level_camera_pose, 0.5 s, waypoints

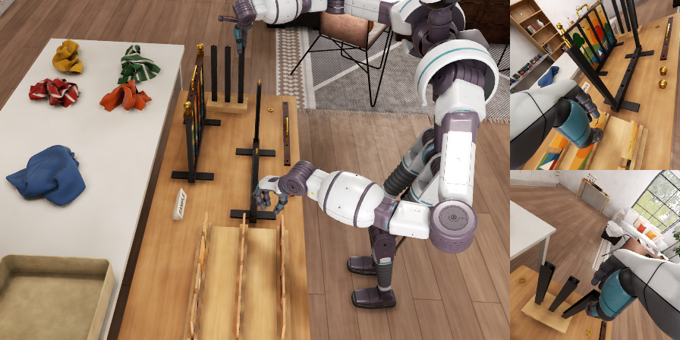R -22 1114 2052, 0 100 -1, 6 1 100, 40, tips 21 28 154, 30 88 155, 6 88 155. L 108 1239 1174, 0 100 -1, 74 -1 -67, 23, tips 21 -36 153, 30 -80 155, 6 -80 154. Base. Camera 1453, 3 67 74, 100 -4 0
R494779763500600499506501600040t500500500i500500500m500500500 L527810543500600499574499433023t500500500i500500500m500500500 B500500500

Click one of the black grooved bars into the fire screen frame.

R496801763499600499506501600029t500506500i500494500m500495500 L527810544500600499574499433024
